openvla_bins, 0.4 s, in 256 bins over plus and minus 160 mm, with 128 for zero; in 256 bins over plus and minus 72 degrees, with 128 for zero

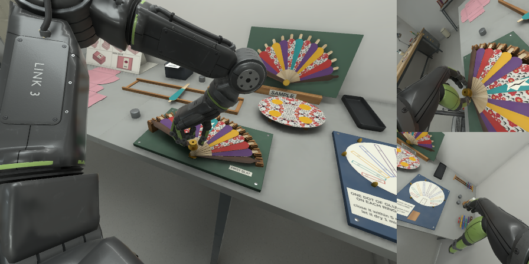R 557 46 83, 0 77 64, 58 -52 63, 96, tips 15 -12 123, 21 106 124, 4 106 125, -13 107 122, -28 104 102. L -16 22 472, 0 78 63, 99 8 -11, 29, tips 15 -25 124, 24 -69 126, 6 -68 126, -10 -40 61, -22 -40 55. Base. Head 35 40. Camera 1252, 0 -77 -64

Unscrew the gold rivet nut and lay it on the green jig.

128 128 128 128 128 128 255 128 128 128 128 128 128 128 128 128 128 128 128 128 128 128 128 130 129 129 186 175 69 128 127 128 128 128 128 128 128 128 128 128 129 128 128 131 128 128 128 128 128
